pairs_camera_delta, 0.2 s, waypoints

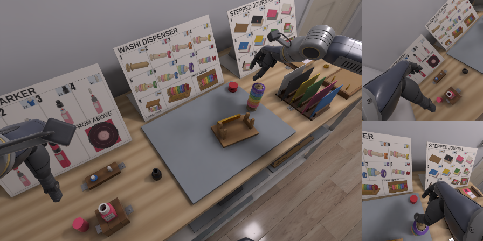R 269 -183 771, -38 56 73, 2 -79 62, 31, tips 15 14 124, 15 78 125, 7 43 68, -10 41 59, -22 40 54. L -225 80 378, 4 63 78, 33 73 -60, 96, tips 15 12 123, 21 -106 124, 4 -106 125, -13 -107 122, -28 -104 102. Base. Camera 1507, -3 -63 -78

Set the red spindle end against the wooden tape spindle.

R: position x=-21 y=-17 z=+45 rotation rx=-0.6 ry=+4.1 rz=-3.3 grip=-1 thumb thumb_x=+0 thumb_y=+0 thumb_z=+0 index index_x=+0 index_y=+1 index_z=+0 middle middle_x=+0 middle_y=+0 middle_z=+5 ring ring_x=+0 ring_y=+0 ring_z=+4 little little_x=+1 little_y=+0 little_z=+3 | L: position x=-1 y=-1 z=+1 rotation rx=+0.0 ry=+0.1 rz=-0.1 | base forward=+0 left=+0 turn_left=+0.0
